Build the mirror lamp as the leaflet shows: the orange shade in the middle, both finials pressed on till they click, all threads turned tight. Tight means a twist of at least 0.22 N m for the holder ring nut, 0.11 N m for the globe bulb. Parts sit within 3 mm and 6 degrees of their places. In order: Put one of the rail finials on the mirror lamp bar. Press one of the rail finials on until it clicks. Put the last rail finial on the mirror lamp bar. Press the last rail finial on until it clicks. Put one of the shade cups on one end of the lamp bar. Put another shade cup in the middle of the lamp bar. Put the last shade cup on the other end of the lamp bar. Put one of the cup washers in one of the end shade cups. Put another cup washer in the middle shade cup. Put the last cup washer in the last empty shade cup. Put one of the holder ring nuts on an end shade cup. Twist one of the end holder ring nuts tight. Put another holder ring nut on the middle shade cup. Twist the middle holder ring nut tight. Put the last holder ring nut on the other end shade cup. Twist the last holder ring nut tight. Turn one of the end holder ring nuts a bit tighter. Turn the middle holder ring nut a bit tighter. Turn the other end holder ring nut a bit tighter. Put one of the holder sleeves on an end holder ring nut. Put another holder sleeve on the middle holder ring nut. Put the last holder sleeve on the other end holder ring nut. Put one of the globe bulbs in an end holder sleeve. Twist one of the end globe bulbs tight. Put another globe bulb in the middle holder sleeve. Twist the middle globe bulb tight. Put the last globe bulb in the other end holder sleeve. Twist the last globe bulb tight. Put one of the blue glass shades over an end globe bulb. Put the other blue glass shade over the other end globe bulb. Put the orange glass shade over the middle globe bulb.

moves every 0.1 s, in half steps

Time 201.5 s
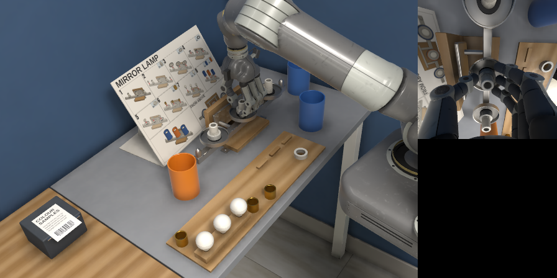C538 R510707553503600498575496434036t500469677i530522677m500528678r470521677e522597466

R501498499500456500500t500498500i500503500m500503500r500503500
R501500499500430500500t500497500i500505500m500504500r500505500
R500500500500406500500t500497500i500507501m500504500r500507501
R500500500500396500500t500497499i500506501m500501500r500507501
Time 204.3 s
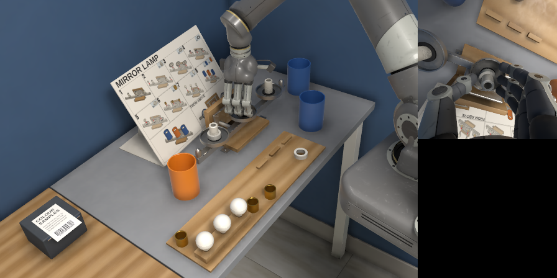C538 R511707553499600497467497406043t500465676i530532678m500532678r470532678e568579500

hold
Rt500504500i500496500m500495500r500497500
R500500500500504500500t500505500r500496500
R500500500500506500500t500505500i500495500m500495500
R500500500500506500500t500505500i500496500m500499500r500496500
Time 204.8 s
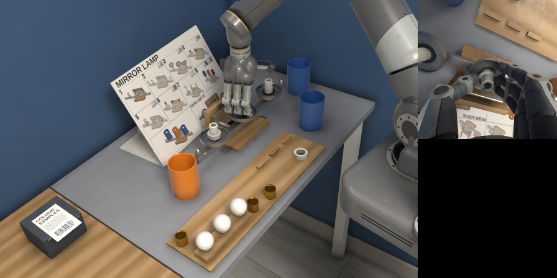C538 R511707553499600497465497406037t500469676i530529678m500529678r470529678e568579500

R500500500500518500500t500501499i500501500r500500501
R500500500500536500500t500504499i500499500m500497499r500499500
R500502500500566500500t500507497i500498499m500494498r500498499
R501502499500592500500t500510497i500496499m500493498r500497499
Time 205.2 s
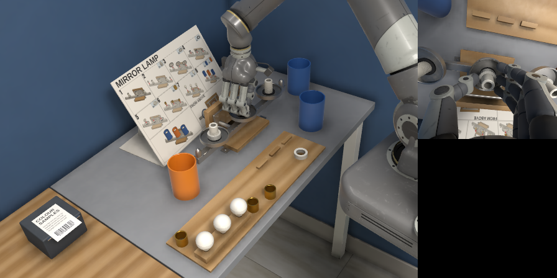C538 R511707553498600497438497421035t500470676i530527678m500529678r470527678e566578498

R501502499500604500500e474492473
R499502499500606500500m500492498r500498499
R499502499500606500500i500498500m500491498r500498500
R500502500500606500500
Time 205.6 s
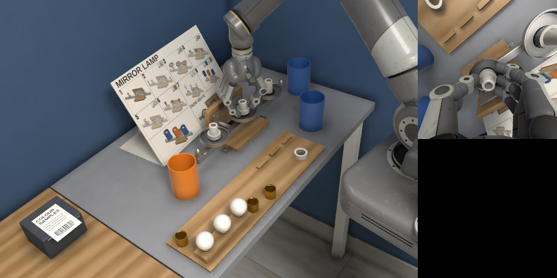C538 R511707553497600499400497491035t500472675i530524677m500529678r470524677e560577493

R500500500500606500500
R500500500500606500500
R499502501500606500500
R499502501501606499500
